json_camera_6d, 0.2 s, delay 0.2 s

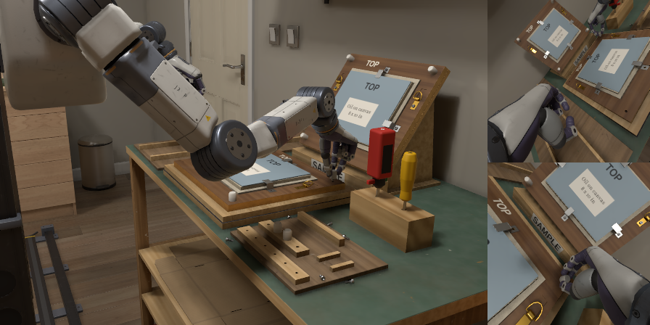R 228 19 1303, 3 95 31, 69 -24 68, 10, tips 16 32 125, 24 56 125, 6 58 126, -10 43 56, -22 42 51. L -165 -183 1536, 0 95 30, -100 0 -1, 5, tips 18 -33 106, 18 -61 108, 6 -43 74, -10 -40 66, -21 -39 60. Base. Camera 493, 0 -95 -30
{"right": {"position": [0.228, 0.019, 1.303], "rotation": [-0.724, -0.196, 0.661, 0.689, -0.241, 0.684], "gripper": 0.010, "thumb": [0.016, 0.032, 0.125], "index": [0.024, 0.056, 0.125], "middle": [0.006, 0.058, 0.126], "ring": [-0.010, 0.043, 0.056], "little": [-0.022, 0.042, 0.051]}, "left": {"position": [-0.165, -0.183, 1.536], "rotation": [0.011, 0.301, -0.954, -1.000, 0.004, -0.010], "gripper": 0.005, "thumb": [0.018, -0.033, 0.106], "index": [0.018, -0.061, 0.108], "middle": [0.006, -0.043, 0.074], "ring": [-0.010, -0.040, 0.066], "little": [-0.021, -0.039, 0.060]}, "base": [0.000, 0.000, 0.000]}

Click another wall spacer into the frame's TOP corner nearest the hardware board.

{"right": {"position": [0.228, 0.026, 1.306], "rotation": [-0.724, -0.193, 0.662, 0.689, -0.250, 0.681], "gripper": 0.000, "thumb": [0.016, 0.045, 0.121], "index": [0.023, 0.051, 0.123], "middle": [0.006, 0.050, 0.122], "ring": [-0.010, 0.043, 0.056], "little": [-0.021, 0.042, 0.051]}, "left": {"position": [-0.164, -0.183, 1.536], "rotation": [0.011, 0.301, -0.954, -1.000, 0.004, -0.010], "gripper": 0.005, "thumb": [0.018, -0.032, 0.106], "index": [0.018, -0.061, 0.107], "middle": [0.006, -0.044, 0.074], "ring": [-0.010, -0.040, 0.066], "little": [-0.021, -0.040, 0.060]}, "base": [0.000, 0.000, 0.000]}
